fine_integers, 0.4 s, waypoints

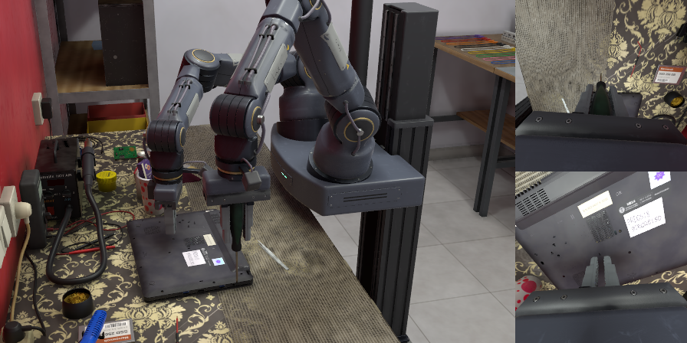R 489 207 55, 0 0 -100, 25 97 0, 10. L 397 509 194, 0 0 -100, 100 0 0, 26. Base. Camera 588 1452 747, -22 -89 -41, -97 23 1
48879,20667,5527,3917,31159,-52,974,39663,50854,19447,22155,22244,-41,2625,0,0,0

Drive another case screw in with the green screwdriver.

47496,20687,4468,19,31420,-77,987,39654,50866,19455,22227,22181,-35,0,-9,0,0
